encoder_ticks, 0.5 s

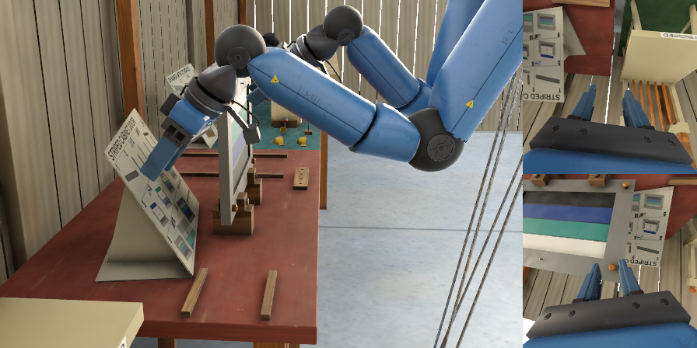R joints -34 9 123 -37 -91 11, 548 -65 344, 77 -21 -61, 1 95 -31, 34. L joints 7 22 100 8 -86 -13, 672 261 287, 61 -6 -79, 13 99 2, 48. Torso joints 703. Base. Camera 431 1147 555, 8 -95 -30, -100 -8 -1
1666,2154,3444,1631,1012,2172,34,2133,2303,3186,2141,1074,1895,48,703,0,0,2048

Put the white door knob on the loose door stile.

1668,2152,3448,1633,1012,2171,34,2131,2302,3190,2139,1072,1897,48,703,-6,-15,2062
